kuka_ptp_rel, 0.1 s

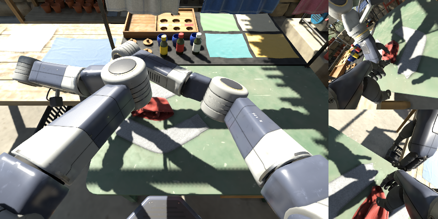R joints -16 74 -69 43 70 -80 -26, 504 133 862, -5 -40 -91, 13 90 -41, 31, tips 15 24 125, 21 69 126, 4 70 125, -12 70 121, -27 72 109. L joints -23 85 99 90 -55 -104 -127, 486 254 892, 0 0 -100, -50 87 -1, 42, tips 15 -18 124, 21 -75 125, 4 -75 125, -12 -76 122, -28 -78 109. Torso joints 550. Base. Head 0 55. Camera 107 1 1400, 57 0 -82, 0 -100 0

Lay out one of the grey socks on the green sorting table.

R: PTP_REL {A1 0.76, A2 0.25, A3 0.30, A4 0.97, A5 -0.05, A6 -0.52, A7 0.86}
R: GRIP(30.5)
